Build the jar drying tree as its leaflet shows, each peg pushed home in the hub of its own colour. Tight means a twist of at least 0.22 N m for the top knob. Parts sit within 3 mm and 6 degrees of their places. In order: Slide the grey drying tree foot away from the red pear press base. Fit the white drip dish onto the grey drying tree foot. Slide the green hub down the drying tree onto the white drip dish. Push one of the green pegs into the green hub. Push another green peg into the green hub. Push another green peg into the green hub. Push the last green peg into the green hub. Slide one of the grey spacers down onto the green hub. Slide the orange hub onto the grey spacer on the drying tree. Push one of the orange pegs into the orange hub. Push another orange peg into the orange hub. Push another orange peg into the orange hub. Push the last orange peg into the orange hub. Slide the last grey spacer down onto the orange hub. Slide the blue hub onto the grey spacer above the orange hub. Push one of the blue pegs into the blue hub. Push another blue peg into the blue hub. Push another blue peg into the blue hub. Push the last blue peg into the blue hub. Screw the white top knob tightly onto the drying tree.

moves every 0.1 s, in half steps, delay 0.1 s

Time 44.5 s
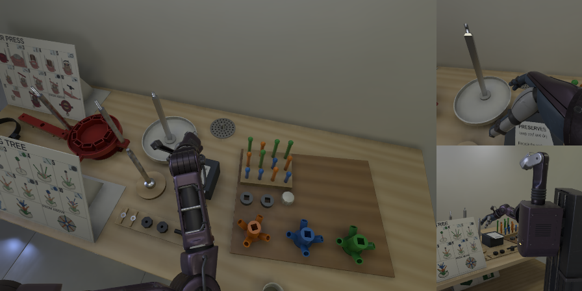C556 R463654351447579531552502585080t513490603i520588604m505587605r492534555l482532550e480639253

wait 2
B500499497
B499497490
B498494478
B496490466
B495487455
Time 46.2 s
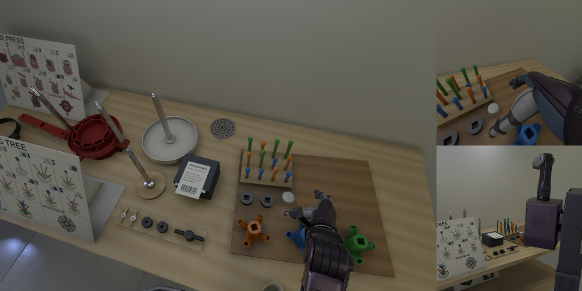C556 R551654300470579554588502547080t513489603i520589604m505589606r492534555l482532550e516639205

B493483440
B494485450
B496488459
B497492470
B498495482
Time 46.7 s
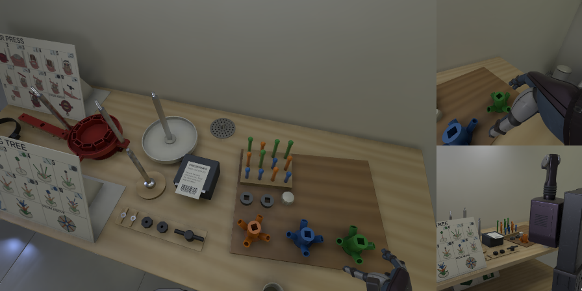C556 R577654267482579559596502527080t513489603i520589604m505589606r492534555l482532550e522639182

hold
hold
hold
hold
hold
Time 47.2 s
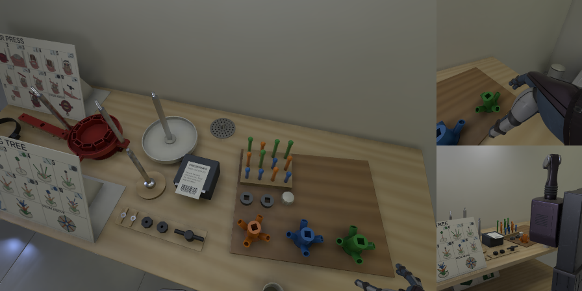C556 R579654262484579559597502524080t513489603i520589604m505589606r492534555l482532550e523639179

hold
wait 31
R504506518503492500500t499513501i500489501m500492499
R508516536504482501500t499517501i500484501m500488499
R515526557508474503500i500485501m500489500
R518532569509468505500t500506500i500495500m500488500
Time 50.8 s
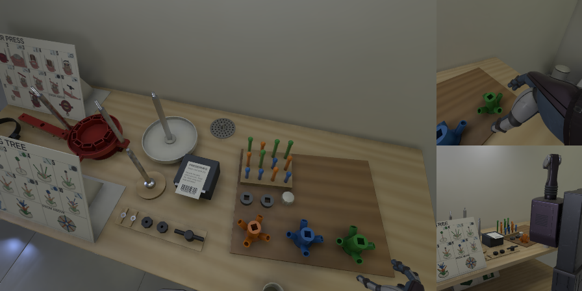C556 R580655265480578560595501530069t513499604i520579605m505582605r492534555l482532550e525639181

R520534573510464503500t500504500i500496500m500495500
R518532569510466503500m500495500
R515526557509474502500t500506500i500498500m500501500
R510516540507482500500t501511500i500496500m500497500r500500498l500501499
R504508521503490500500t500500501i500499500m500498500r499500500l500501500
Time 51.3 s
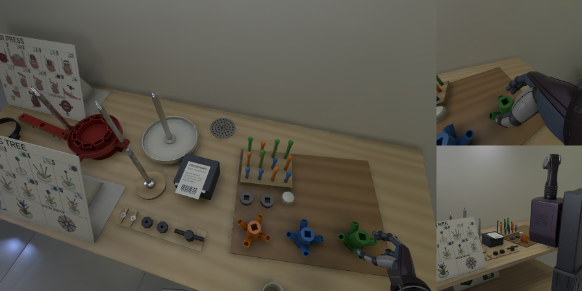C556 R585663281461572558583501556051t512508604i520571605m505572605r492534555l482532550e533638198

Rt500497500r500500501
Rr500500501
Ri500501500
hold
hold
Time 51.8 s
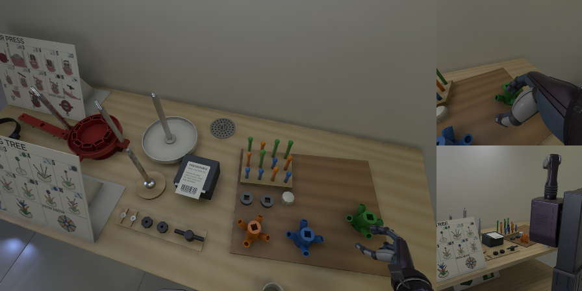C556 R585665284458571557581500559050t512508604i520570605m505571605r492534556l482533550e534638202

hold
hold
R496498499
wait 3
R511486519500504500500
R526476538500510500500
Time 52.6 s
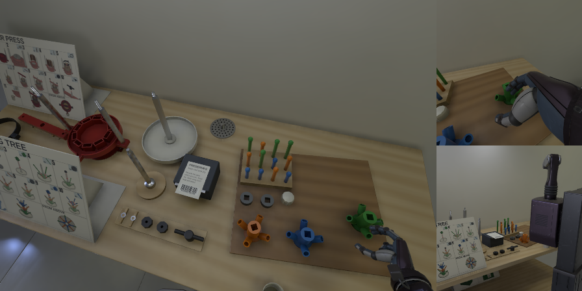C556 R585664284458571557581500559050t512508604i520570605m505571605r492534556l482533550e534638201

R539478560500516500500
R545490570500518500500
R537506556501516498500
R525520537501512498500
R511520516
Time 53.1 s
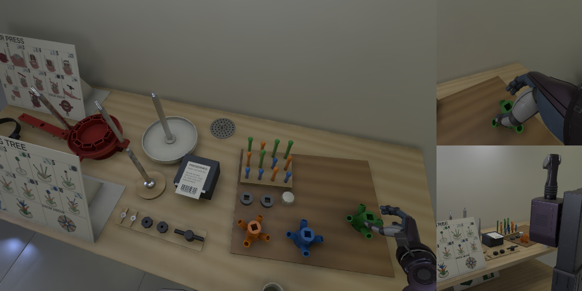C556 R595662297465571561587500549050t512508604i520570605m505571605r492534556l482533550e539632214

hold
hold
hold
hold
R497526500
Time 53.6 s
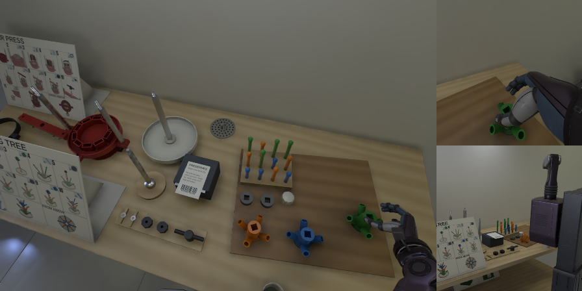C556 R597664299467571562588500547050t512508604i520570605m505571605r492534556l482533550e539633217

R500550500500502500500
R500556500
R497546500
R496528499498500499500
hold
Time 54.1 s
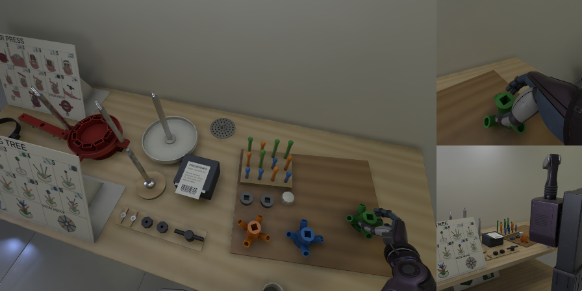C556 R597675299467570563589500547050t512508604i520570605m505571605r492534556l482533550e537638221

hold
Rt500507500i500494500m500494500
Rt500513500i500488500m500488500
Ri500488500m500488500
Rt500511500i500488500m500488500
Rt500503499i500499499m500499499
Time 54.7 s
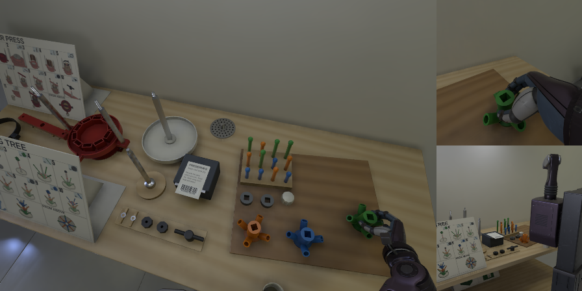C556 R597676299467571562588500547032t512517605i520561605m505562605r492534556l482533550e537638221

Rt501516496i499495498m500495497r500500498l501500498
Rt503527491i498490497m499490495
Rt503529490i498487497m499487495r500500497
Rt503528490i498484496m499485495l500500498
Rm500484495r500500498
